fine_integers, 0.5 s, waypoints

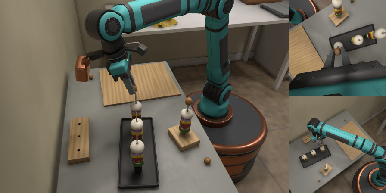R 498 546 212, -31 -2 -95, -6 100 0, 21. Camera 397 1142 660, 8 -78 -63, -100 -9 0
49780,54614,21188,852,-28275,138,2079

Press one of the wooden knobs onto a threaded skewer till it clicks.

49042,54527,20024,849,-28276,137,1127
